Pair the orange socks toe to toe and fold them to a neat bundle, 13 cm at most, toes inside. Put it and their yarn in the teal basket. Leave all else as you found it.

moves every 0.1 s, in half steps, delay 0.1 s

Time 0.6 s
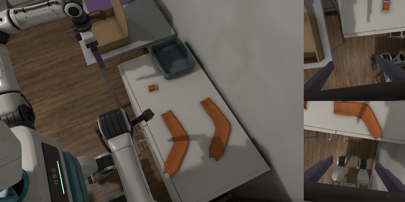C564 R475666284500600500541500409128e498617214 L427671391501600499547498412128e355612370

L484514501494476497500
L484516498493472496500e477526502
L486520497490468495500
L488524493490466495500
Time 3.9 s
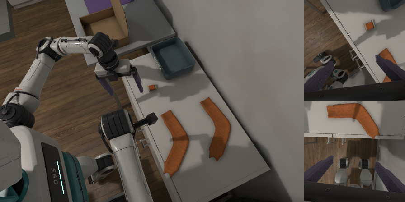C564 R479668283501600499520499402117e497613211 L465680346516598487599484502128e392646379

R531518490497558497500 L546504476498502504500
R531518490499558499490 L550504475498502504487
R533520488500560497500 L552506473498500504500
R533520488499560496490 L552506473498500504489
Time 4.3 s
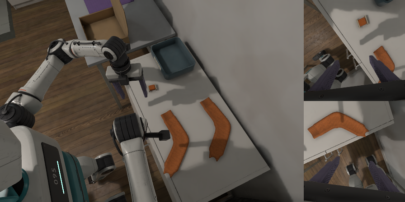C564 R486672280502600497474498403089e498613209 L476681341512598485599488500089e405646375

R531520490497558497500 L552506473498502504500
R533520491497558497490 L552504473497502503488
R534518490499558496500e499494493 L552504473497500503500
R531518490499558496490 L552506473498500504489
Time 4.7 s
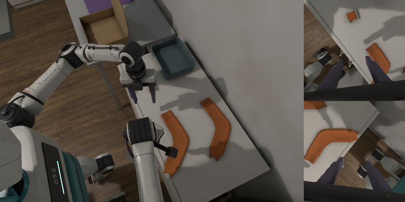C564 R493677278503600494435497424069e498613207 L487682335508598483600492500066e418645369

R530518488499560496500 L552506473498502504500
R531520490499560499490 L552506473498502504491
R534520490499558499500 L548506475
R531520490499558496491 L542504477499500501493
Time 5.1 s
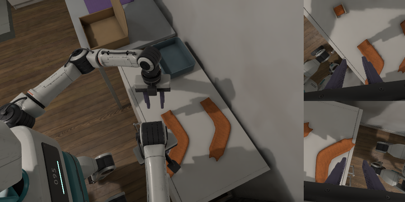C564 R500681276501600492408498461049e499614206 L498684330504598481600496499046e429644361

R529518490499556496500 L536502483499500501500
R527516491497550497500 L529502487499500501500
R519510494499532499500 L516502491
L506502497500500500500
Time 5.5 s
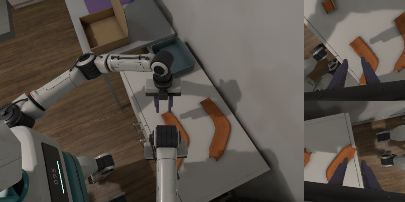C564 R506685274500599490400500500040e499615206 L505684326502598480600498499039e435643355

L500500500
hold
B501500500
B509500500
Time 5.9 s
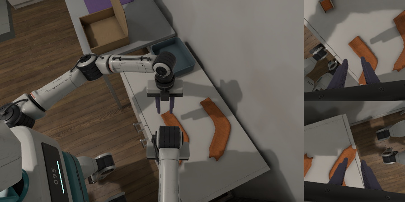C564 R506685274500600490400500501040e500615206 L506684326502598480600498499039e435643355

B523500500
B539500500
B549500500
B553500500
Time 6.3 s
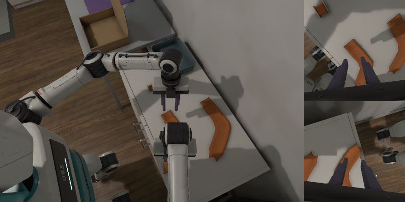C564 R517685279500600490400500501040e513615212 L516684331502598480600497499039e449643361

B550500501
B541500501
B527500500
B511500500
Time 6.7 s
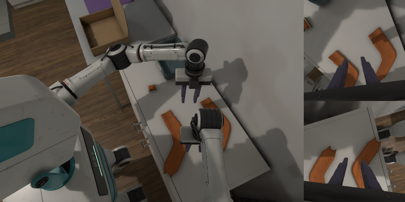C564 R536685287500599490400500501040e530615219 L535685340502598480600498499039e465643369

hold
hold
hold
hold
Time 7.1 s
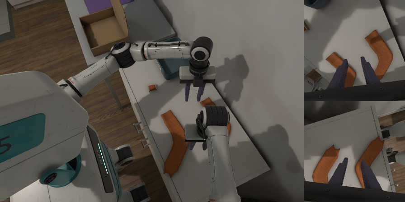C564 R536685288500600490400500501040e530615220 L536684340502598480600498499039e465643369

hold
hold
R504502499 L503502503502524496500
R507504499 L505504506502552490500
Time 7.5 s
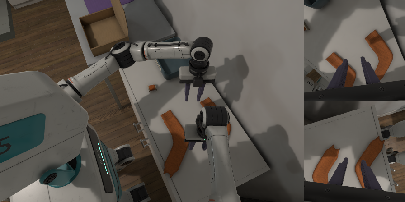C564 R537685288500600490400500501040e530615219 L536685340502598481600496492039e465643369

R509508497 L510506507503576486500
R511508498 L512508510505590485500
R516510496 L512510510505596482500
R516510496 L512510510505598482500
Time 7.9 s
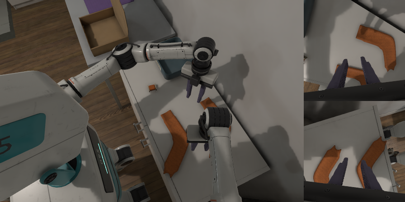C564 R540687287500600490400500501040e531617219 L539686342502598482574487434039e467643367

R514510498 L515512510505600482500e506494495
R517512498 L517512509505600482500e507494493
R518516499497500500500 L518514508505600485500e510498488
R520518501494498500500 L520518506506600486500e513500482
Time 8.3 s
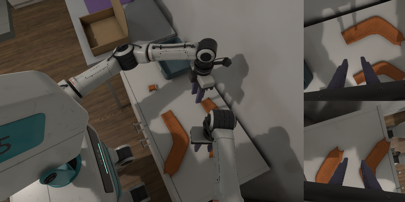C564 R543689287500599489400500501040e531618220 L542689344502599485506484401039e469642365

R521518502496498498500 L522518506505600485500e515500484
R523520501496500498500 L522520506505600485500e513500485
R523522501496500498500 L523522504506600486500e513502482
R524528502494498500500 L524528499506600486500e513504479
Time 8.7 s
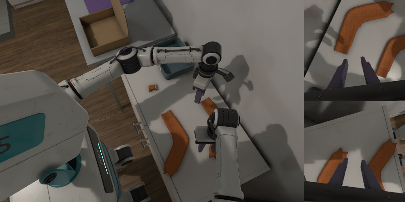C564 R548694287500599486400501500040e531621224 L547694345502599487435491424039e472642360

R530538505490496498500 L530540494506598486500e518508472
R535548505484496498500 L531550490505594487500
R532544505484498498500 L529548490505580490500
R524534505489498497500 L522538491504560493500
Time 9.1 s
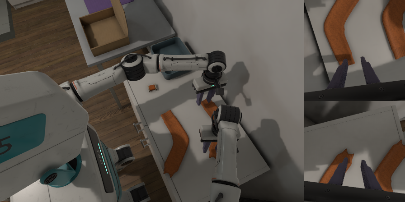C564 R555703288501597476400501498040e530628234 L553703344502599489402500483039e477645353

R513518502494498497500 L511518495503532494500
L504506499
R500500500
L500500500500500500500
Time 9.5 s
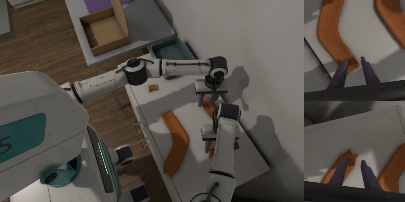C564 R556705288502596473400502497040e529629237 L554706343503599490400502497039e478646351

hold
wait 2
R500504500 L500504497
R500510500 L500508497
R501512499 L499512499
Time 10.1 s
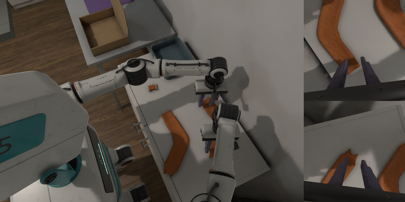C564 R556706288503596474400502497040e529630236 L554707343503599490400502497039e478646351

R501512499 L500512500
R500512500 L501512499
R500512500 L500510497
R500510497 L500510497
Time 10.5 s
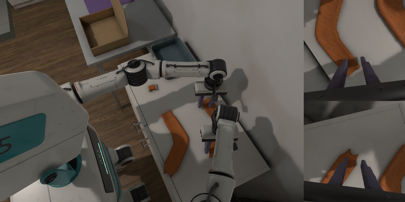C564 R557709288503596474400502497040e529631236 L554709342503599490400502497039e478647351

R500510497 L499512499
R500512500 L499512499
R499512501 L500512500
R499512501 L501512501
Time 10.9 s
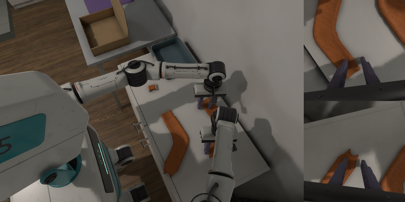C564 R557711288503596473400502497040e529632236 L554712342503599490400502497039e478649351

R500512500 L500510500
R500510500 L500510500
R500512500 L500512500
R500516500 L500516500
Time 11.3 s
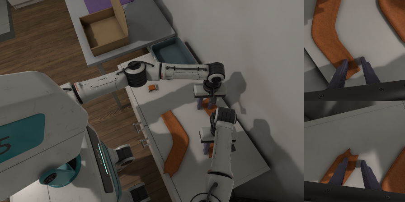C564 R557713288503596474400503497040e529633237 L554713342503599490400503497039e477650351

R500500500 L500502500
hold
L500502500
hold
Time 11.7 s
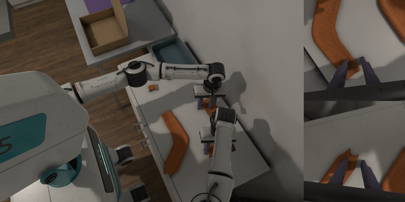C564 R557713288503596474400502497040e529633236 L554713342503599490400503497039e477650351

R500502500
hold
R500504500 L499504499
R500506500 L499508499
R500508500500500500460 L499508501500500500460
L499508501
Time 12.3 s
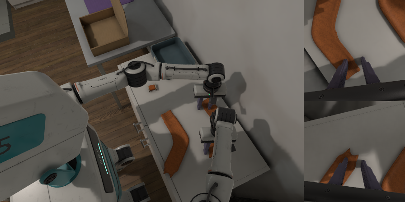C564 R557713288503596474400502497040e529633236 L554713342503599490400503497039e477650351

hold
R499508499
hold
hold
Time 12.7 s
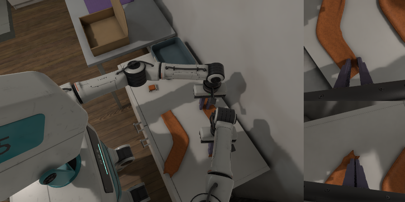C564 R557713288504597474400503497002e529633236 L555713342504599490400504497003e477650352

hold
hold
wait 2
R494476497 L493478498
R489444494 L489444497
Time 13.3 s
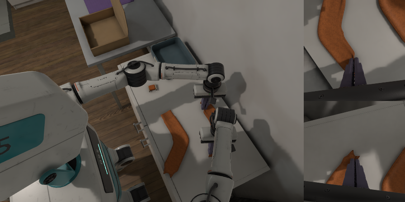C564 R556711288503596474400502497002e529632236 L554712342503599490400503497003e477649352

R488414493 L489412494
R485406490 L485404490
R475408482 L476406484
R463420472 L464418473
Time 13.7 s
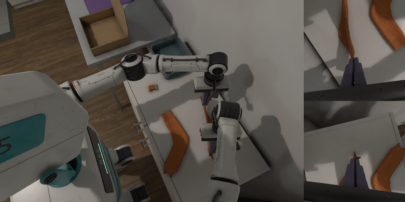C564 R552692285503597474400503497002e529621231 L550692340503599490400503497003e475641355

R445446459499502501500 L448446459499502501500e476486536
R432476445 L437478450499504501500e473502542
R432498445 L438498448e478508535
R442506453499504501500 L446506454e481500526
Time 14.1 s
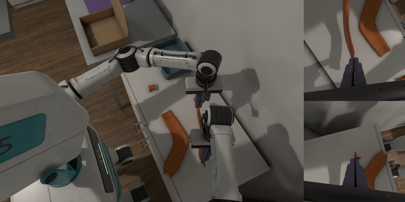C564 R539684275504597474400503498002e530614218 L538684330504599491400504498003e470640364

R466506472 L467508473e490494515
hold
R500502500500500503500
hold
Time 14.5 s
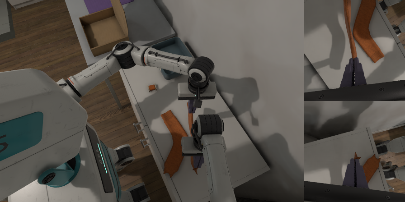C564 R535685271502596474400502499002e531613214 L534685326503599490400503498003e468640366

R500500500 L501502499
hold
hold
hold
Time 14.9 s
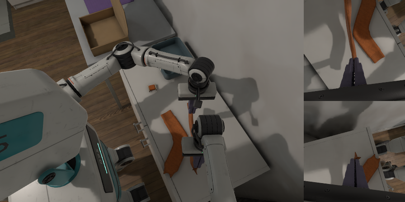C564 R535685271502596474400502499002e531613214 L534685326503599490400503498003e468640366

hold
hold
hold
hold
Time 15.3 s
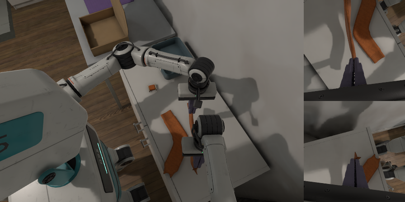C564 R535685271502596474400502499002e531613214 L534685326503599490400503498003e468640366

hold
hold
hold
R494524500 L493524498501502499500
R483546499 L484544498
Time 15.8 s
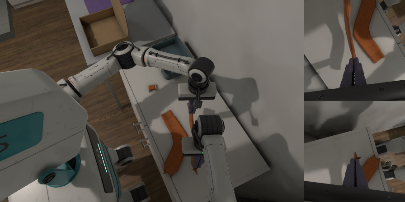C564 R535685271502597474400502499002e531614214 L534686326503599490400503499003e468641366

R467548500499500499500 L469546499
R453536500 L455536498
R446532501 L446534498
R446534498 L446534498
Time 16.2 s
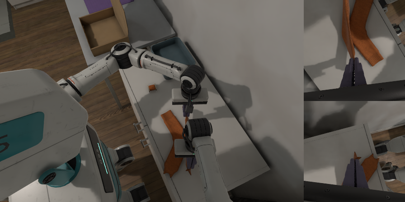C564 R527695271504596473400503499002e532617216 L526695326504599491400504499003e462647372

R450540500501502501500 L450538500
R453542500 L453542500
R459544500 L459546500
R465542500500500500510 L465542500500500500510
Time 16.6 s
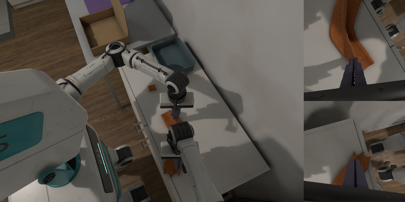C564 R516704271503596474400503500002e532621219 L516704325504599490400504499003e454653377

R470526500 L470526500500500500509
R475508499501500501522 L476508501500500500521
R477498499 L479498501
R480496499 L477496499
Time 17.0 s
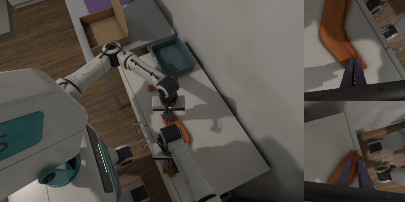C564 R510708271503596474400503500024e532622221 L509708325504599491400504499013e450655380

R487498501
hold
L500500500
hold
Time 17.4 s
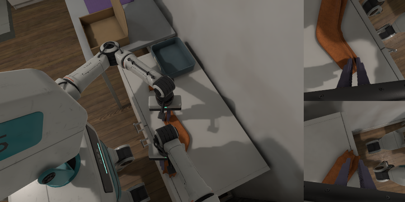C564 R508708271503597474400503500024e532622221 L507708325504599491400504499012e449655381

hold
hold
hold
R500482500500494500500 L499474501500492500500e504478502
R503464500499488499500e493474498 L496444504500482500500
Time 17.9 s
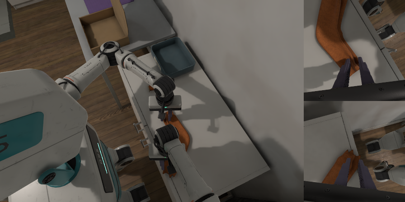C564 R508708271503596474400503499024e532621221 L507708325504599491400504498024e449653381

R506452497499482499500e492468497 L491422514499472501500
R507452499499474501503e493472493 L486418526499460501507
R507468499499466501500 L484440545499442501500
R507488499499460499505 L483466557499428501513
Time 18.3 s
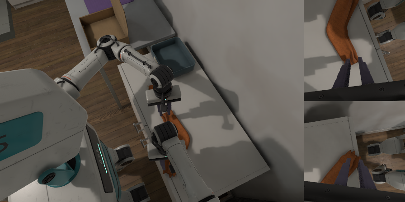C564 R509698271507596474402503482024e531615220 L505691330506599491404504473024e446645384

R507500499499458499500 L481484567499422501500
R507502499497458500500 L481492573499420501518
R507506499497458500500 L479494577499420501500
R506508500499456499505 L479494577499420501506
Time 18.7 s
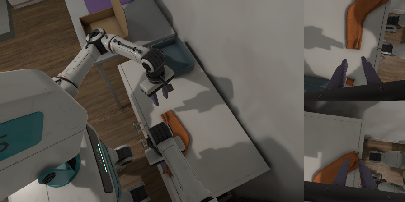C564 R510698270516596477412503452029e531616220 L500688345510599494436502423043e433644390

R507510499499456499500 L479494577499420501500
R507510499499458499500 L479494577499420501506
R507510499497458500500 L479494577499420501500
R507508499497458500504 L480494576499422501505
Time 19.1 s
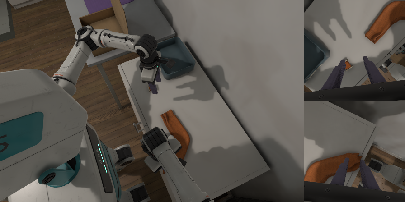C564 R512700270524596482433503426034e531617218 L496686362511599499492500400055e422644392

R507508499500462500500 L484494567499430501500
R507508499500468500500 L485494555500442503500e477488505
R504504499500480500500 L490496531501466501500e486488502
Le497496500
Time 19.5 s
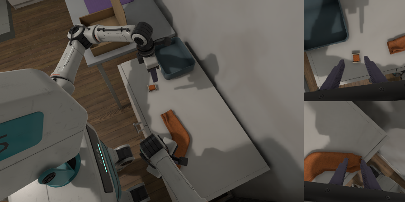C564 R513701270528595488455502411038e532618215 L492685375509600503540499408060e417642393

hold
L500502500
R500504500
R503518503
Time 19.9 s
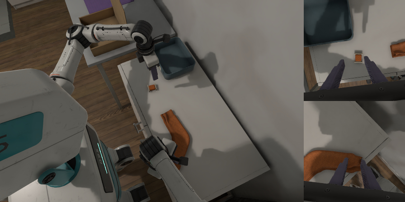C564 R513701270528595489456502410038e532618215 L492685375509599504541500409060e417642393

R507534504
R507538504499500501500e502514511
R506536503
R501532501
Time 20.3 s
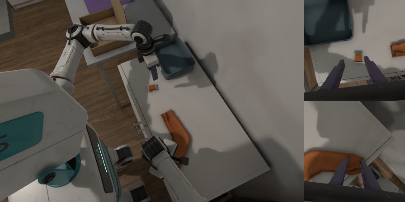C564 R515708271527595488456501410038e533622217 L492685375509599504541500409060e417642393

R500530500
R501518499
hold
R499510499500500500500
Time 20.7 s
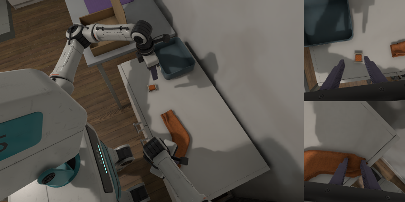C564 R515712271527595488456502410038e533623218 L492685375509599504541500409060e417642393

hold
hold
R501510499500500500490
R501510499499500501490
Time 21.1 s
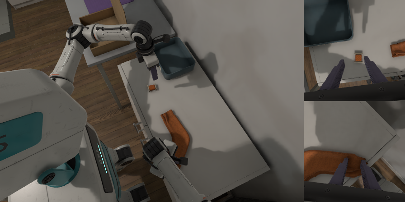C564 R515712271528595488456502410038e533623218 L492685375509599504541500409060e417642393

R499510499499500501490
R499510499500500500490
R499510499501500501490
R499510499500500503490
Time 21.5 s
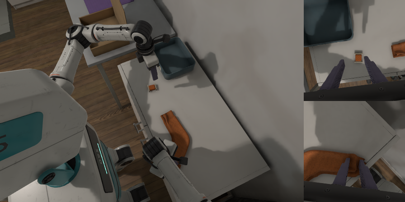C564 R515712271528595488456502410028e533623218 L492685375509599504541500409060e417642393

hold
R500510497500500500490
R500510497500500500491
R500510497499500501491
